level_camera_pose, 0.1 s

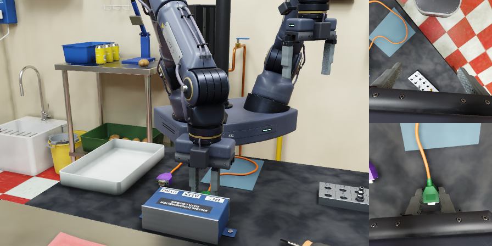R 39 354 657, 0 100 0, 94 0 -35, 30. L 290 131 846, 0 100 0, 91 0 41, 110. Camera 370, 0 29 96, 100 0 0
R510588414500600500594500465030 L572533461500600500591500541110

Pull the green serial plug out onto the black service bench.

R510589414500600500594500465048
